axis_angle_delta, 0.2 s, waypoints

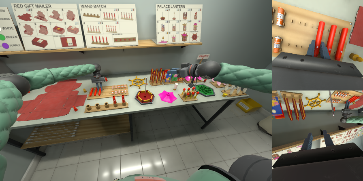R 650 -330 302, 78 46 -42, -51 86 0, 36. L 862 237 24, -42 -1 -91, -1 100 0, 19. Base. Camera 145 -15 613, 74 -11 -67, -15 -99 0

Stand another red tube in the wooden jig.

right position: 0.0 0.0 0.0
left position: -0.2 -0.1 2.4; rotation: 0.14 -0.99 -0.01 1.0; gripper: 0.0
base: 0.0 0.0 0.0
